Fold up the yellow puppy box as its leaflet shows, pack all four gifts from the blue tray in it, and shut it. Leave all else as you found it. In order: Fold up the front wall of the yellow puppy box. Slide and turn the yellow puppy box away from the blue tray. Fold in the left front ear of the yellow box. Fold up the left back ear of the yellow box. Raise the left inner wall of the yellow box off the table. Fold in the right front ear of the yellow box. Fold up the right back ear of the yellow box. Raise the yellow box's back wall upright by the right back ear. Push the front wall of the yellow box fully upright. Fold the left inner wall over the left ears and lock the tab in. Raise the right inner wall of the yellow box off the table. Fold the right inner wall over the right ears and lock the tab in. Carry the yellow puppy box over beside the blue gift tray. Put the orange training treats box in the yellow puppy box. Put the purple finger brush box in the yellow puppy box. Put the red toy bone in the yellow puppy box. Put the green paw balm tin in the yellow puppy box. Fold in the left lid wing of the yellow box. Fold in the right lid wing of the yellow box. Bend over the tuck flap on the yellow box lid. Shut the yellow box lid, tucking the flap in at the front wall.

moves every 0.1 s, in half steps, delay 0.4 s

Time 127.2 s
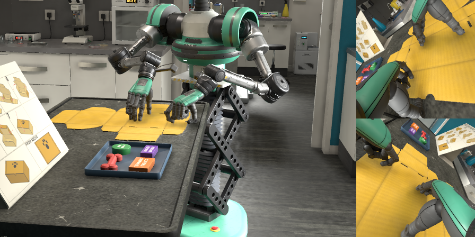C514 R469619726498600498471497404096t514487623i521606624m503606625r487607622l472604602e438582826 L502620706490599495592511536032t514487608i516423608m506457575r490460566l478461560e594598763

Rt501502501 L482480500499500508500
L480480500499504508500t505493496
Rt502502501 L476480501499508508500
L476482503497510512500t505492495
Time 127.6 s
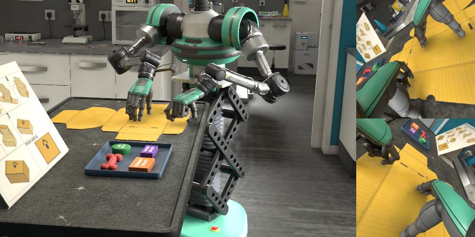C514 R469619726498600498471497404096t515487622i521606624m503606625r487607622l472604602e438582826 L502618706486599494592515536032t514487609i516423608m506457575r490460566l478461560e596598763

L478486503497508512500
L500494500500500504500t505493495
Rm503497502 L520506496505492493500
Rm502496502 L523532491506488483500t503499498
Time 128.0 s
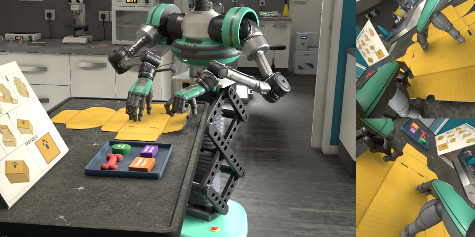C514 R469619726498600498471497404096t514488623i521606624m504608625r487607622l472604602e438582826 L501614707482598493592519533031t514486608i516423608m506457575r490460566l478461560e596597763

Rt503501500m501495502 L515548490506490481500t498505502
L503546494505494487500t497506503
Rm499494502 L496530496
Rm499494502 L486516498t498502501
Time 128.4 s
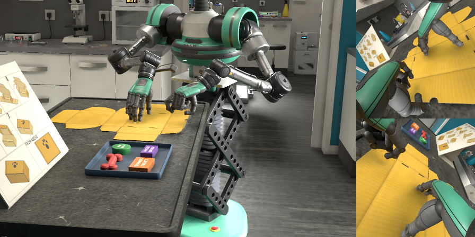C514 R469619726499600498471498404096t515488623i521606624m507610625r487607622l472604602e438582826 L502613707481598493592520532022t519477604i516423608m506457575r490460566l478461560e598596764

Rt502502501m499493502 L480506498
L481500496500500502500
Rm499492502 L485494494498500504500
Rt503503501m499491502 L483480496497506510500
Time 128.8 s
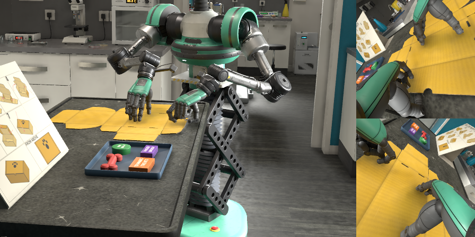C514 R469619725499600498472497404096t515487622i521606624m506610625r487607622l472604602e438582826 L504620706488599495592513536028t517483607i516423608m506457575r490460566l478461560e597597764

Rt503504501 L482470500496512515500t500499499
Rm500490503 L484476500495512513500
Rt504505501 L488490499t501497498
Rm500489503 L490498497
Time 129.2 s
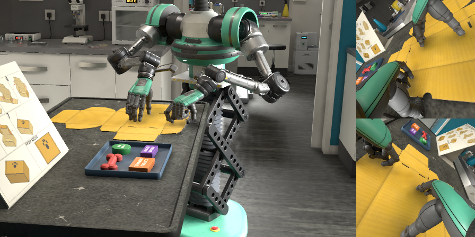C514 R469619725499600498472498404096t514487623i521606624m504609624r487607622l472604602e438582825 L501620706487599494592514536030t515485608i516423608m506457575r490460566l478461560e595597763

Rt505506501m500488503 Lt502496498
Rt504504501m500487503
Rt504503501m500486503 Lt502496498
Rm500485503 Lt502496498
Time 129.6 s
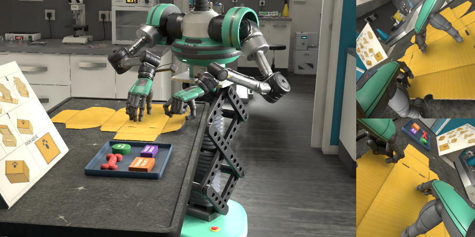C514 R470619725499600498472498404096t514488622i521606624m504610624r487607622l472604602e438582825 L500616706481598493593521530031t515486607i516423608m506457575r490460566l478461560e596597763

Lt502496498
Rm501485504 Lt502496498
Rm501484504
Lt501496498
Rm501483503 L484496500501502506500
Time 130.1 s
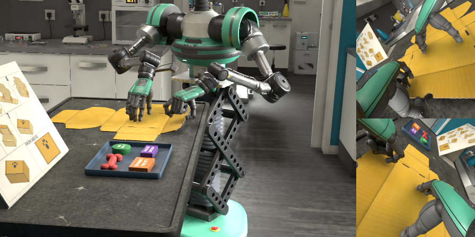C514 R470619725499600498472498404096t515488622i521606624m504609624r487607622l472604602e438581825 L500616706481598493593521530030t516485607i516423608m506457575r490460566l478461560e596597763

L480488500497508512500
L476482501496512519500e491510509
Rm501482503 L474480501496514521500e489512509
L472480503496514521500
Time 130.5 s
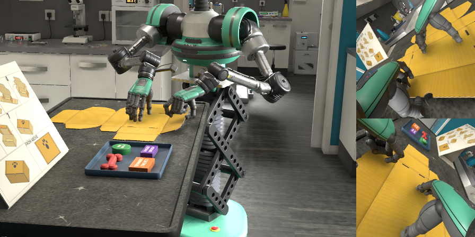C514 R469619725499600498472497404096t515488623i521606624m504609625r487607622l472604602e438582826 L500616706480598493593521530029t516484607i516423608m506457575r490460566l478461560e596597763

L470484504496514521500
Rm502481503 L470486504496512521500t502497499
Rm502481502 L474482503496510521500
Rm501481502 L474474505497508527500
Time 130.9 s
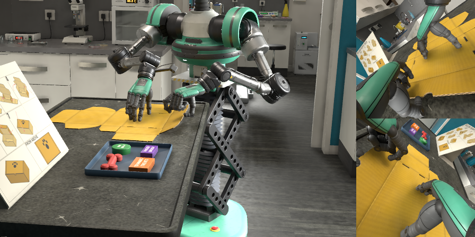C514 R469619725498600498472497404096t516488623i521606624m503609625r487607622l472604602e438581826 L498611707469595493592532521029t516484607i516423608m506457575r490460566l478461560e595599765

Rm501480502 L466470506496504535500t501500500
Rt501504501 L454474505496502537500
L444482507496500535500t500501500
Rt500504501 L440494507495500527500
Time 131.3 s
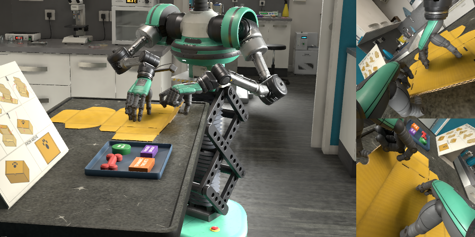C514 R469619725499600498472497404096t517488623i521606624m504608625r487607622l472604602e438581826 L493607708456589493588545513026t517481606i516423608m506457575r490460566l478461560e593601767

L442506507496498519500
Rm501479503 L450516504499498506500
L456524501501500494500t499500500
L468520500503500490500t499501500
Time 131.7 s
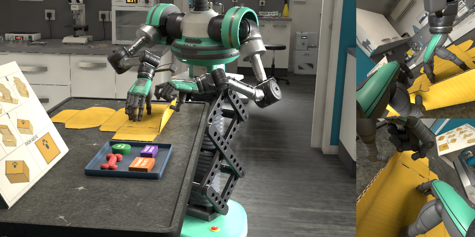C514 R469619725499600498472497404096t517488623i521606624m504608625r487607622l472604602e438581825 L484602709436576492576564510028t517482606i516423608m506457575r490460566l478461560e586606771

Rt500504500 L482512498
Rt499504500
Rm501478502
Rt499505501 L498504498500500500500
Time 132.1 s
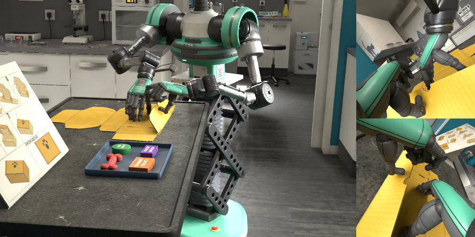C514 R469619725499600498472497404096t516488623i521606624m504608625r487607622l472604602e438581825 L475605710435575491575566510028t517483606i516423608m506457575r490460566l478461560e581607770

Rm501477502
hold
L498504496t500501500
Rm501483503 L519488494500506498500
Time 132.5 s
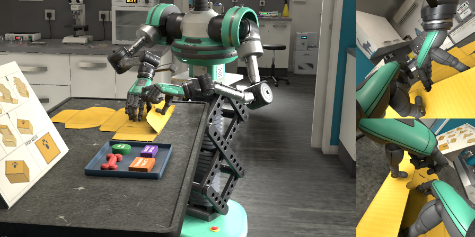C514 R469619725499600498472498404096t516489622i521606624m504606625r487607622l472604602e438581825 L474606710436576491576564511028t516483607i516423608m506457575r490460566l478461560e581607770

Rm500485503 L555464487500516498500
Rm500487503 L579446467501522490500
R501530506m500488503 L582442444502520480500
R503502506m501489503e499488492 L569450421501516472500
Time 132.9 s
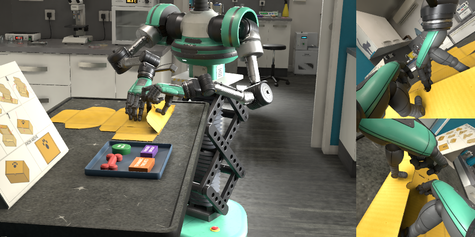C514 R469618725499600497472497404096t515490622i521606624m504601625r487607622l472604602e438581825 L475605710437577492576564510028t516483607i516423608m506457575r490460566l478461560e582607770

R507456505m501490502 L556466411502512468500
R532426500510506501500t500499501m501491502 L543482400502508466500
R568416496509518507500t500497501m500507499 L536492393500502468500
R602434498510528515500t500496500m499513498e573450423 L527496418497500476500
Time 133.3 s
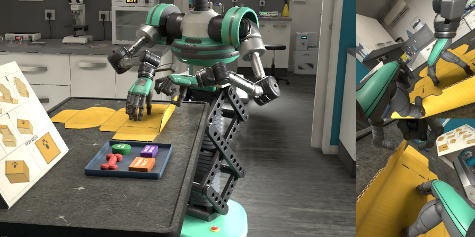C514 R469618725499600498472498404096t515492623i521606624m504601627r487607622l472604602e438581825 L491595702445584500584555499029t516484607i516423608m506457575r490460566l478461560e587597758

R616444496510534519500m499512497e589428417 L513500458499500488500
R602472496508536519500e588424429
R574508497506538513500e582438448
R540542499503528508500e555466471 L498500502
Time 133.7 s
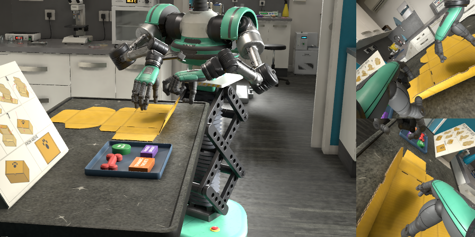C514 R480604725495600504461502408096t515489623i521606624m504600627r487607622l472604602e445573815 L498593682464593502593536496029t516484607i516423608m506457575r490460566l478461560e579582745

R516552500e523486489
R502542500e502496498
R500520500500498500500
hold
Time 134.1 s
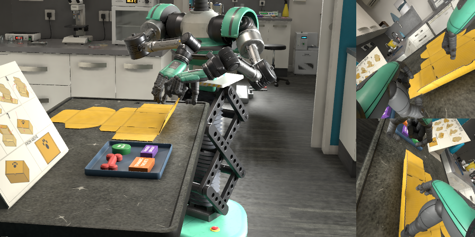C514 R496604725486599510440500420096t515488623i521606624m504606625r487607622l472604602e460561804 L499593681466594502594535496029t516484607i516423608m506457575r490460566l478461560e578581744

hold
hold
R500478500e496480496 L507504521501488492500
R496458500500498498500e486464498 L511508545500478486500
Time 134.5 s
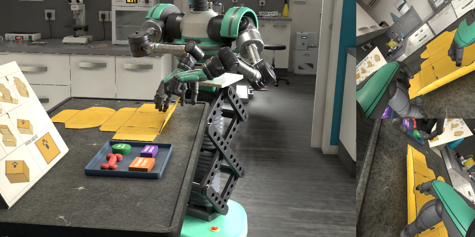C514 R496609725486598510440500420096t515488623i521606624m504606625r487607622l472604602e461561804 L499594681466594502594534496029t516484607i516423608m506457575r490460566l478461560e578581744

R478460503497488494500e455470509 L515510561502472484500
R456478505495476489500 L513506561502472486500
R440494505492470485500 L511510559502472484500
R436496504492468485500 L509508557502472484500
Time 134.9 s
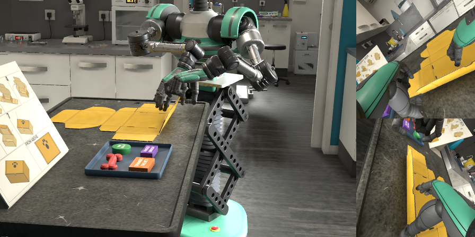C514 R496607724486598510440500420096t515488623i521606624m504606625r487607622l472604602e460559804 L500594683469595501595531501029t516484607i516423608m506457575r490460566l478461560e580582745

R436498504492468485500 L511510557502472484500
R438502503492470487500 L513514555502474486500
R434520504495480491500 L499544538503482490500
R432544502499492494500t498502501 L482576518
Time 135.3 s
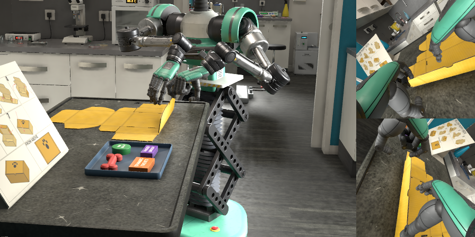C514 R488602725492600505454501411096t516487623i521606624m504606625r487607622l472604602e448556808 L503596695480598496596521519029t516484607i516423608m506457575r490460566l478461560e592586751

R439566499e477522527 L476598505
R453576497502500500500 L480596500
R476568501t497504501 L490578501
R488562503t495508503 L498556500
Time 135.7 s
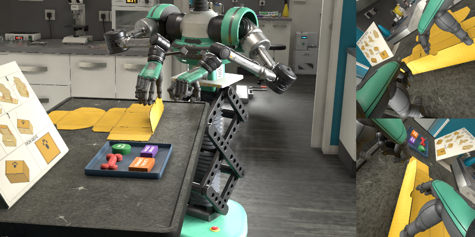C514 R475606726500600501469501405096t517486623i521606624m504606625r487607622l472604602e433561819 L503604705489599495593512535029t516484607i516423608m506457575r490460566l478461560e599587755

R493554505t490513505 L498530498
Rt488517506 L496514496
Rt487521507
Rt485523507i502499501
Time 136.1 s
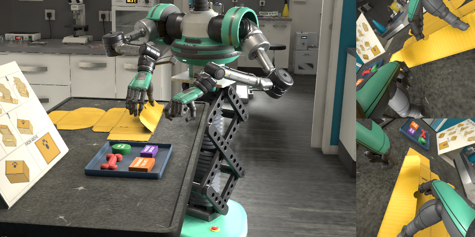C514 R470613725502600503469503405096t523478619i520606624m504606625r487607622l472604602e432563821 L501619705489599496593512535029t516484607i516423608m506457575r490460566l478461560e597591758

Rt484526507 Lt501500500
Rt482528507i502498501 L496498496
Rt481531507 L496476496
R490540503t480533507 L484460500500498502500
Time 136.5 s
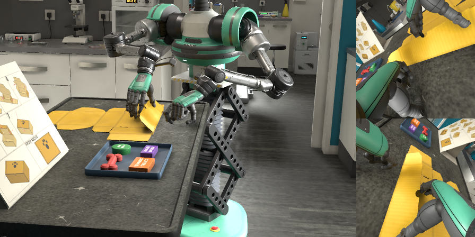C514 R470615725504600505468506405096t524476618i520607624m504606625r487607622l472604602e433564820 L501621705489599495593512534029t516484607i516423608m506457575r490460566l478461560e598592759

Rt479535507i503498501 L462454504500492500500
Rt478538507 L453478510500490500500
Rt477539506 L462510504500492500500
Rt476540506 L480540500
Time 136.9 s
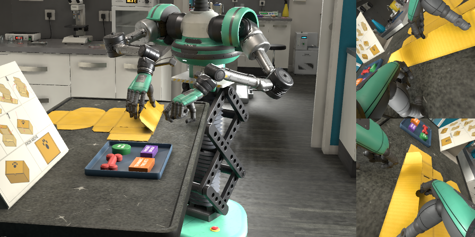C514 R470615725504600506467507406096t523477619i520607624m504606625r487607622l472604602e433564820 L500617705489599496593512535029t516484607i516423608m506457575r490460566l478461560e597591758

Ri504496502 L492548497
Rt476541505 L496540496
Rt476542505
Rt476542505i504496502
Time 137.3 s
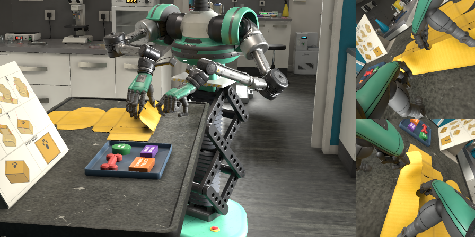C514 R470615726505600506466507406096t521478620i520608623m504606625r487607622l472604602e433564820 L494617707489599495591512540029t516484607i516423608m506457575r490460566l478461560e592593757

Rt476541504 Lt499500500
Rt475541504i505494502
R486536500
R486520500
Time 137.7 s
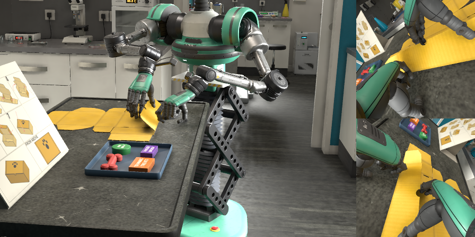C514 R470615726505600506466508406096t520480620i520608623m504606625r487607622l472604602e433564820 L494620707489599495591512540029t516484607i516423608m506457575r490460566l478461560e592594758

R482502498i505496502
R461492495489484507500t476540503
R436488489489480507500
R430508488491480507500t476534501i503500500
R439538491495486507500t473531500i498503499 L496510496
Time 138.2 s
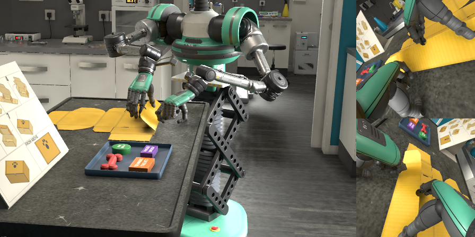C514 R470614726504600506465507406096t519482621i520604625m504606625r487607622l472604602e433564820 L494621707489599495591512540029t516484607i516423608m506457575r490460566l478461560e592594758

R451560496497490506500t471530501i497504499
R457570497t470531502i497503499e490520517 Lt499502500
R462570500t467533503
R494504497500500500500t467535504i499501500 L491504495t499503501
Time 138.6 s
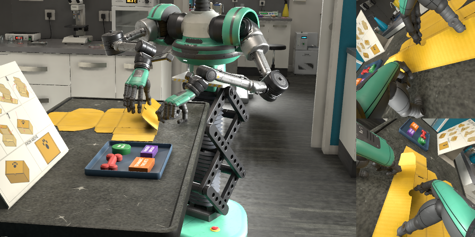C514 R466610725503600503473504404096t527489623i525602625m504606625r487607622l472604602e430562823 L494620707488599495591513540027t516482607i516423608m506457575r490460566l478461560e592595758

Rt467536504
R487504491t469532502 L493506495
Rt473525498
Rt473524498
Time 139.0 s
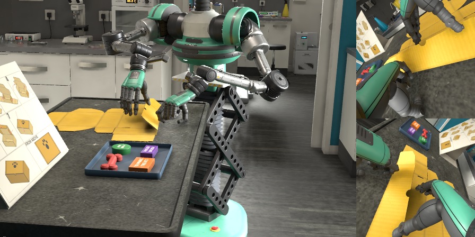C514 R464612724505600506474507404096t533484621i522605624m504606625r487607622l472604602e430562822 L494621707488599495591513540028t516482607i516423608m506457575r490460566l478461560e592595758

R481516496493498509500t473522498 L505486493
R487514493490500515500t473520498 L521450487t500500499
R497506494488502522500t474519498 L525428473498506504500
R503502494487502524500t476519499 L517434456499518508500
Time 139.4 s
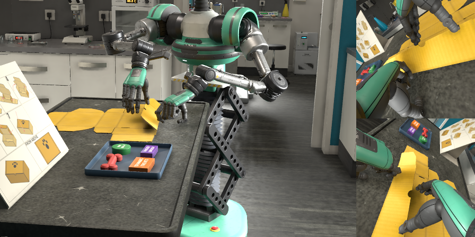C514 R467609724507599507472509405096t521495625i521606624m504606625r487607622l472604602e431561821 L494620707489599495591512540030t516485607i516423608m506457575r490460566l478461560e592595758

R509502495491506523500t479517499 L507452443499528512500
R520502496496510521500t482515499 L503458437498532514500
R528506497502514518500t487512499 L501462437498534516500
R532510498504514516500t492508499 L503460437498534516500
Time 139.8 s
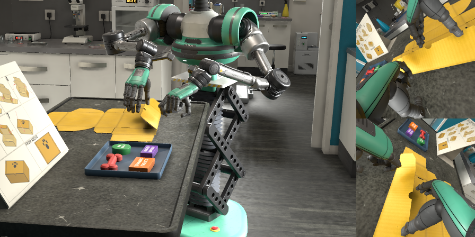C514 R468609724501600504469504405096t515494625i521606624m504606625r487607622l472604602e432561820 L497612705488599495591513538029t516484607i516423608m506457575r490460566l478461560e594591756

R540512501506514513500t499502500 L503458437498532516500
R555516506505512509500t505497501 L505458439498532516500
R555516508503508506500t505494500i503496502 L502468451498526514500
R537514506502504502500t505493500i503494503 L503484473
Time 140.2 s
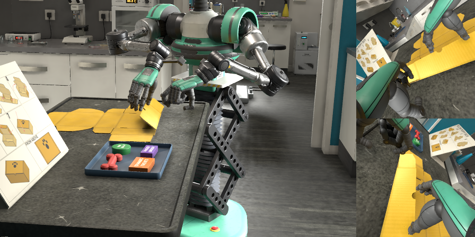C514 R472609723488599502461497408089t499502624i521606624m504606625r487607622l472604602e437560815 L498603693478597497596523519029t516484607i516423608m506457575r490460566l478461560e590587751

Rt512490499i504493503
R508510503t513490499i504491504
Rt510493499i505490504
Ri505488505
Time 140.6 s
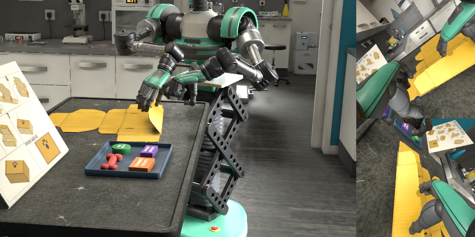C514 R480610724481598505452495412094t501499624i518611622m504606625r487607622l472604602e447560810 L498594681466594502594534496029t516484607i516423608m506457575r490460566l478461560e578581744

Rt502498500i505488505
Ri506487505 L504502498
Ri506487505 L506502497500502500500
Ri506486505
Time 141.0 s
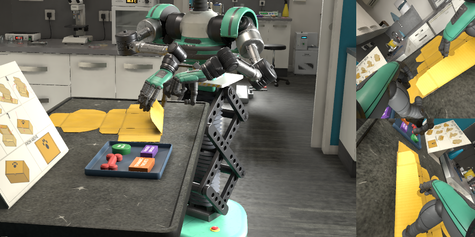C514 R480610724481598504451494413096t513489623i518611622m504606625r487607622l472604602e447560809 L498594681466594502594534496029t516484607i516423608m506457575r490460566l478461560e579581744

Ri506486505 L502502498
Ri506486505
Ri506486505
Ri506485505
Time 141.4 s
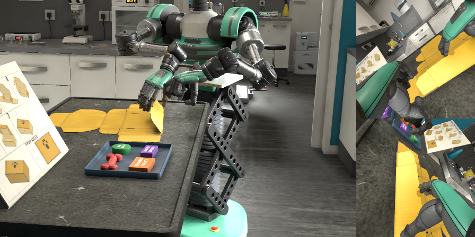C514 R480609723481598504451494413096t515487623i519609623m504606625r487607622l472604602e447560809 L499594681466594502594534496029t516484607i516423608m506457575r490460566l478461560e579581744

R509510507503500490500
R503506508500506480500
R497502510497508474500
R489488505493512475500i498506498
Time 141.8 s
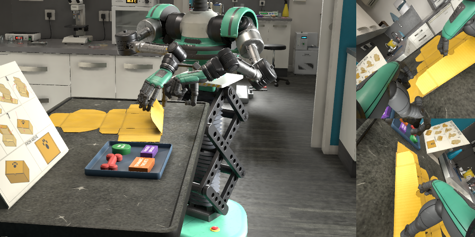C514 R480609723481598504451494413096t515487623i521607624m504606625r487607622l472604602e447560809 L499595681466594502594534495029t516484607i516423608m506457575r490460566l478461560e579581744

R491488505494508483500i496513497
R494494503i496513496
hold
hold
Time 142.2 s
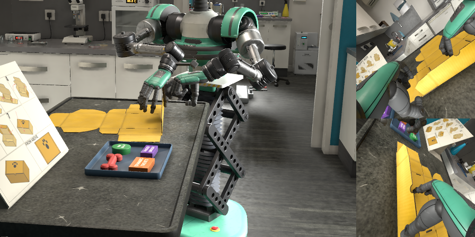C514 R481609724493600502447498415096t515487623i526592628m504606625r487607622l472604602e442563813 L499595680466594502594534496029t516484607i516423608m506457575r490460566l478461560e579581744

hold
Rt499501500
R500500502
R506500501500492502500
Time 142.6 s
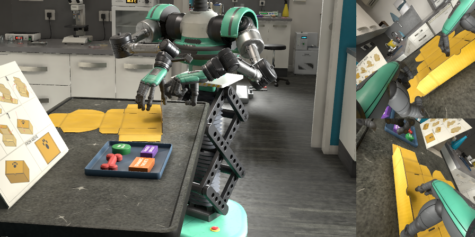C514 R480608725499600500444499417096t516487623i521602625m504606625r487607622l472604602e441563814 L499595681466594502594534495029t516484607i516423608m506457575r490460566l478461560e579581744

R514502500502480504500e498490500
R520502500503472506500
R520500500503472508500
R520500502505472505500
